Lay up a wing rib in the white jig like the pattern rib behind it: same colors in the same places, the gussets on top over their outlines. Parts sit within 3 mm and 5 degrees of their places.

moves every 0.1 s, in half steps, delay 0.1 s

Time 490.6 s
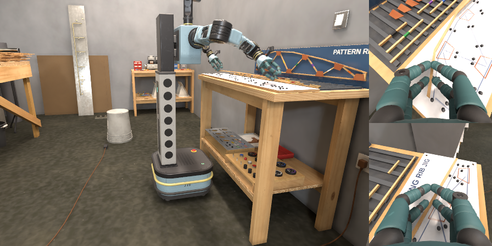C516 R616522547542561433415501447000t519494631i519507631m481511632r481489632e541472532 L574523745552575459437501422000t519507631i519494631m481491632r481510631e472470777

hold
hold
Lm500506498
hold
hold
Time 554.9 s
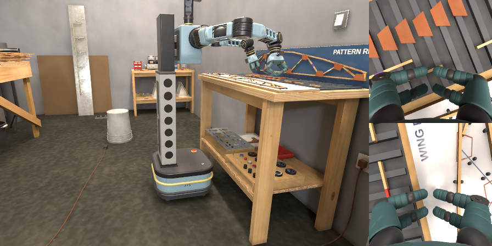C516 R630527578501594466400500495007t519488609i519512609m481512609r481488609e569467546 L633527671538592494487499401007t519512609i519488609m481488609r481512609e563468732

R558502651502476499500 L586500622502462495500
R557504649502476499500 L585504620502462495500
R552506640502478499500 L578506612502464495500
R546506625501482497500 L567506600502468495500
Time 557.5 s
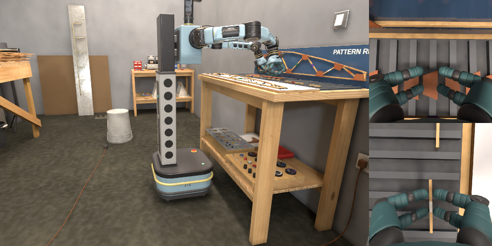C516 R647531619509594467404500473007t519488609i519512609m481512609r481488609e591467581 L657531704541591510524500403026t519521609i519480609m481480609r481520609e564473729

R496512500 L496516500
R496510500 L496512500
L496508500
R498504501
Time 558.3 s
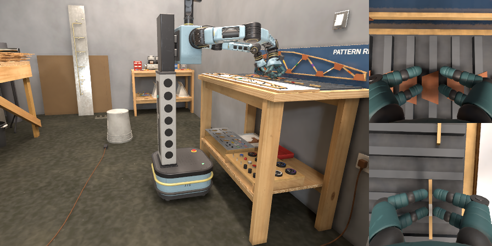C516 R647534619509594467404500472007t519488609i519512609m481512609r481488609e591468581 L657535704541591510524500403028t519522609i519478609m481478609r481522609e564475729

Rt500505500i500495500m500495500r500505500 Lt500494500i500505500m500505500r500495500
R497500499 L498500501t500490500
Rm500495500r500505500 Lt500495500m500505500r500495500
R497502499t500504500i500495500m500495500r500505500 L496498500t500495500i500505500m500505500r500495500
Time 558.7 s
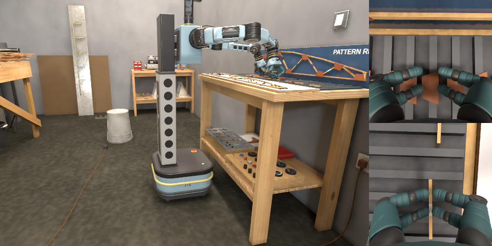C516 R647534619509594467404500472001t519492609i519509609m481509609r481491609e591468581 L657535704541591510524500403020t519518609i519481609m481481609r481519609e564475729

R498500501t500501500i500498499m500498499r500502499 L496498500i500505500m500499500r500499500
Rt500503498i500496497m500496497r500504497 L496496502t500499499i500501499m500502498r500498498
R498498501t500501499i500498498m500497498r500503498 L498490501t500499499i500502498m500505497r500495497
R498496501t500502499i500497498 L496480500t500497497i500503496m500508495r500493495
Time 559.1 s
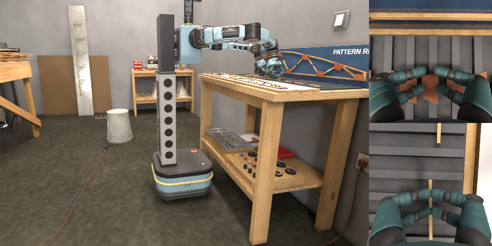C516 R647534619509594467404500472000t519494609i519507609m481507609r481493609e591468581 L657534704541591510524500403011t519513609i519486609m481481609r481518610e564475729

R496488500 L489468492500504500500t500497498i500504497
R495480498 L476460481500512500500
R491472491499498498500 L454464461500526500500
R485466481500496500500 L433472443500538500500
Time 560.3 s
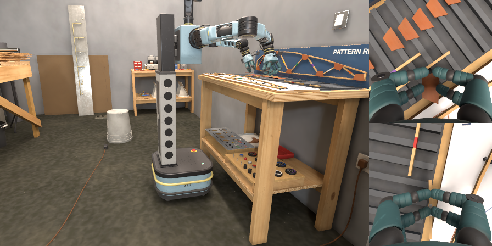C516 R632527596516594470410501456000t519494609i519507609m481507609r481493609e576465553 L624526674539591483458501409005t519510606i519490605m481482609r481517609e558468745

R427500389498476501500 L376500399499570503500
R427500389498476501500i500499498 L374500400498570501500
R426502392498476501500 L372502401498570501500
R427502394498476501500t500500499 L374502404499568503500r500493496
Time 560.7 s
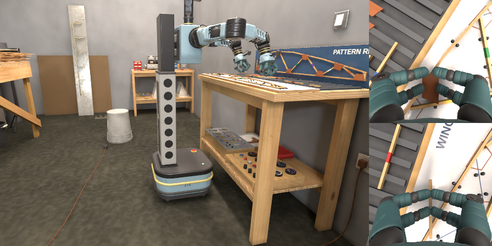C516 R621527578520594473418501443000t519494609i519507609m481507609r481493609e557469538 L604526656529591470426501432005t519510606i519490605m481482609r481517609e558468744

R431504401498478501500e371548467 L382502411499564503500
R439504410498482501500i500498499e380544478 L397502421499556503500
R454504431498486501500t500501500e411534491 L421504440498544501500
R468502453498490501500 L445502461498530501500
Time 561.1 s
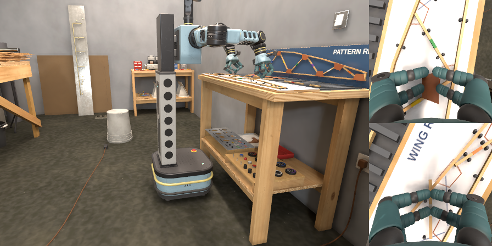C516 R610528561524594476426501433000t519493608i519507608m481507609r481493609e534477530 L584527641516591462407501463005t519510606i519490605m481482609r481517609e561469737

R481502476 L469502480498518501500
R491500491 L485500492
hold
hold
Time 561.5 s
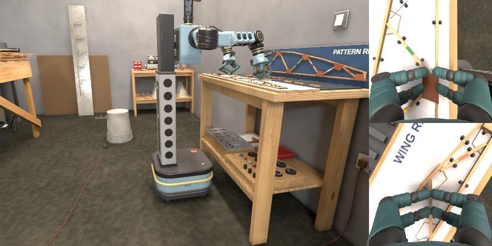C516 R606529555524594476429501430000t519494609i519507608m481507609r481493609e526480530 L577527636510591459403500476005t519510606i519490605m481482609r481517609e562470734

hold
hold
hold
hold
Ri500498499
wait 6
Rt500502499i500497499
hold
hold
Rt500501499i500498498
hold
hold
Ri500499499
hold
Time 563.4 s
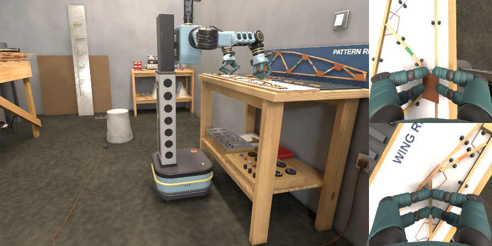C516 R606529555524594476429500430000t519494608i519507609m481507609r481493609e526480530 L577527636510591459403500477005t519510606i519490605m481482609r481517609e562470734

hold
hold
hold
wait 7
Lt500498500i500502500m500506498r500494497
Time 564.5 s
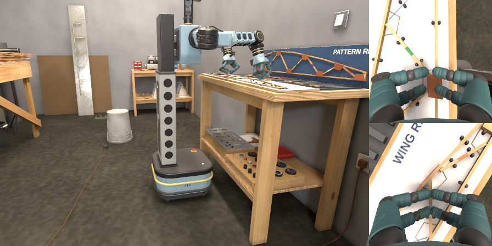C516 R606529555524594476429500430000t519494608i519507609m481507609r481493609e526480530 L577527636510591459403500477005t519510606i519490605m481487606r481513607e562470734

Lr500496499
Lt500502503i500497504m500497504r500503504
Li500497504m500498504r500503504
hold
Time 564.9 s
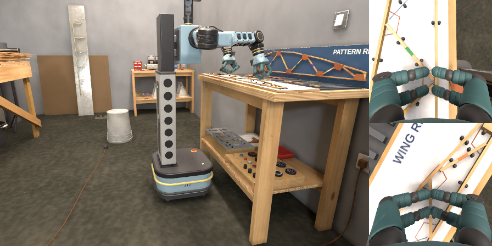C516 R606529555524594476429500430000t519494608i519507609m481507609r481493609e526480530 L577527636510591459403500477004t519510608i519490607m481489607r481511607e562470734

Lt500502501
hold
hold
hold
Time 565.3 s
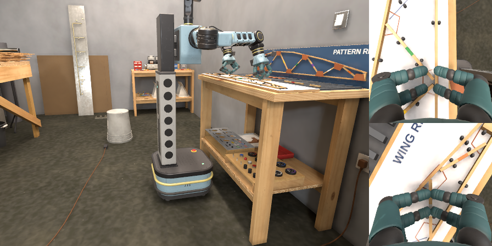C516 R606529555524594476429500430000t519494608i519507609m481507609r481493609e526480530 L577527636510591459403500477009t519513609i519488609m481488609r481512609e562470734

hold
hold
hold
hold
hold
hold
hold
Rt500500499
hold
hold
Rt500501500
hold
hold
hold
hold
hold
Ri500498499
hold
hold
hold
hold
hold
hold
hold
hold
hold
hold
Rt500502499
hold
hold
hold
Rt500501500
hold
hold
Rt500501499
hold
hold
hold
hold
hold
hold
hold
Ri500499499
hold
hold
hold
hold
hold
hold
hold
Ri500498499
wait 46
Rt500500499
hold
hold
Rt500501500
hold
hold
hold
hold
hold
hold
hold
hold
hold
hold
hold
hold
hold
hold
hold
hold
hold
hold
Rt500502499
hold
hold
hold
hold
hold
hold
Rt500501500
hold
Rt500501499
hold
hold
hold
hold
hold
hold
Rt500500499
hold
hold
Rt500501500
hold
hold
hold
hold
hold
hold
R498506501501502502500 L496498500500494500500
R498512501 L491496500503486501500
R498516501 L485494497505474502500
R496516502501500502500 L479494495508462502500
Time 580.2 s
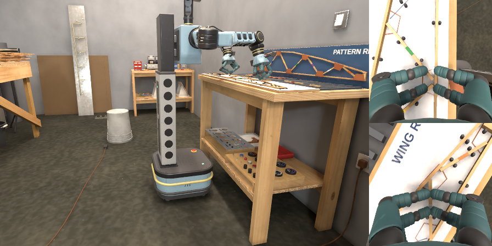C516 R606530555523594476428500430000t519493609i519507609m481507609r481493609e527480530 L577527636511591460403500474009t519513609i519488609m481488609r481512609e562470734

L472496494509450504500e508472460
R495506503 L469498494512440505500e509468452
R494502506 L468498495511436508500
R492502506 L464500496512434510500
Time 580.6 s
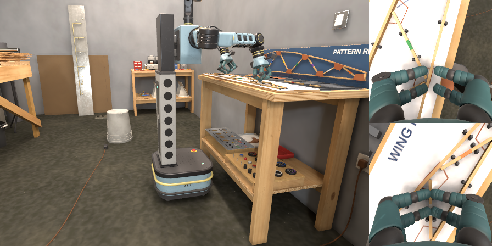C516 R606532555523595476428500430000t519493609i519507609m481507609r481493609e527479530 L573527635518593468413500450009t519513609i519488609m481488609r481512609e564466728

R494502506 L464500496510432510500
R495502503t500502499 L462502497510432510500
R498502501 L462500497508432511500
R501502497 L461500498508434511500
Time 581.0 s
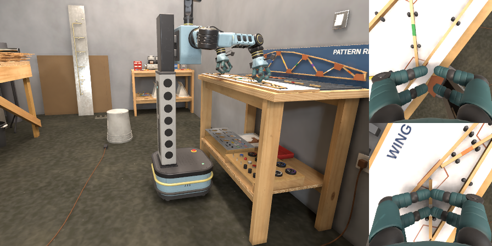C516 R605532555523595476428500430000t519493609i519507609m481507609r481493609e527480530 L568527634522596482439499421009t519513609i519488609m481488609r481512609e565463719

L459502499507434512500
L459502499505434513500
L457502500503432514500
L457504500501432515500
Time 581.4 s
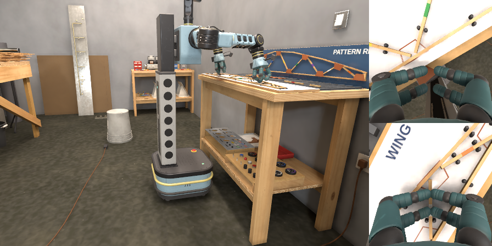C516 R605533555522595477428500430000t519494608i519507609m481507609r481493609e527480530 L561527634520598494473500404009t519513609i519488609m481488609r481512609e565462712

Rt500501500 L454510499501432515500
L454514499500434516500
Rt500501499 L456518498499438514500
L461520498498446513500
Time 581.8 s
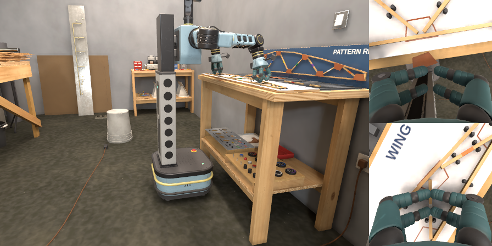C516 R605533555522595477428500430000t519494609i519507609m481507609r481493609e527480530 L554529634512599501512499401009t519513609i519488609m481488609r481512609e565464707

L470518498498458508500
L478514501498472505500
L488508502499484503500
hold
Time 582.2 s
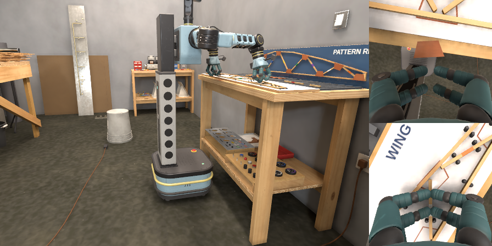C516 R605533555523595477428500430000t519494608i519507609m481507609r481493609e527480530 L549532634506600502538500408009t519513609i519488609m481488609r481512609e565466706

hold
hold
L498500501
Ri500499499
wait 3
Rt500500499 L496518502
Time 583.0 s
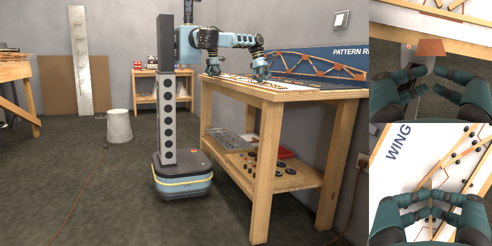C516 R605533555523595477428500430000t519494608i519507609m481507609r481493609e527480530 L548533634505600502541500409009t519513609i519488609m481488609r481512609e565467706

R498496501t500499500i500500499m500499499r500501499 L498538501
R498490501t500496500i500504500m500503499r500498499 L498546501498498501500
R498484501t500494501i500506501m500505500r500495500 L498542501
R496476502 L496530500
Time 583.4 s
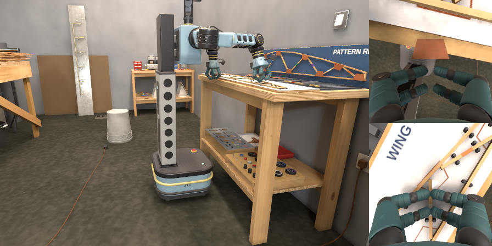C516 R606532555523595477428500430001t519491608i519509608m481508609r481492609e527480530 L548538634505600502542500409009t519513609i519488609m481488609r481512609e565469705

R496470502 L496522502500500500500
R496468502i500501500 L501512502
R498474501t500501500 L505506504
R498480501t500501500i500499500 L506502506500504500500
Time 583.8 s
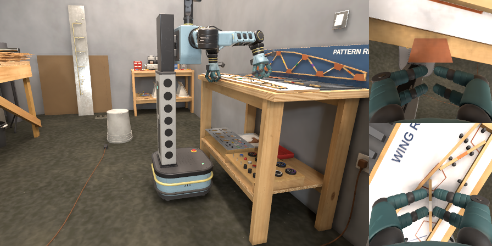C516 R605528555523595477428500430009t519487609i519513609m481511609r481488609e527479530 L548542634504600502542500409009t519513609i519488609m481488609r481512609e565471705

R499486503 L506500508500508500500
R498490501 L505500509500514500500
R498492501 L503500510499518498500
L501500511499520498500
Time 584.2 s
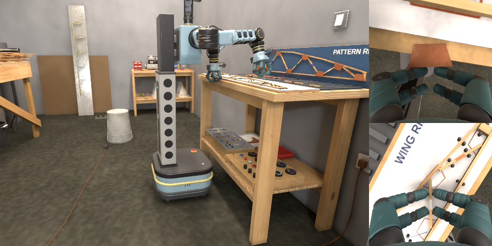C516 R605526555523595477428500430007t519488609i519512609m481511609r481488609e527479530 L550542635504600502537500407009t519513609i519488609m481488609r481512609e565471706

L501500511500522500500
L501498511500520500500
L500498509500514500500
L498498505500508500500
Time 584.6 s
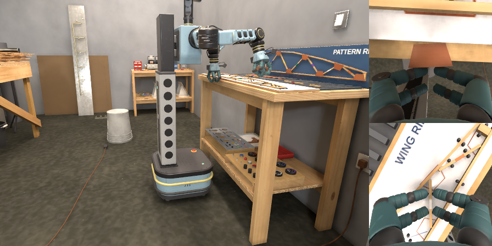C516 R605525555523595477428500430007t519488609i519512609m481511609r481488609e527479530 L550542636505600501526500403009t519513609i519488609m481488609r481512609e565470708

hold
L496500500
L491498500
L490484498
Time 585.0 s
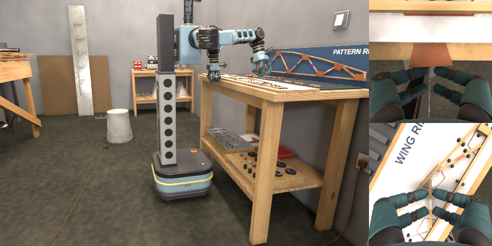C516 R605525555523595477428500430007t519488609i519512609m481511609r481488609e527479530 L550542636504600501523500403009t519513609i519488609m481488609r481512609e565470708

L491470500
L496472500
hold
L498494501
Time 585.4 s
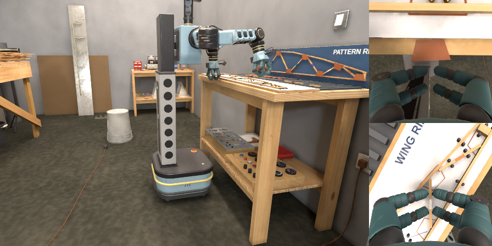C516 R605525555523595477428500430007t519488609i519512609m481511609r481488609e527479530 L549538636505600501523500403009t519513609i519488609m481488609r481512609e565469708

hold
hold
L501490502501500497500t500512500i500488500m500488500r500512500
L506480503502500495500t500515503i500484503m500484503r500515503
L514474506502500490500i500486503m500486503
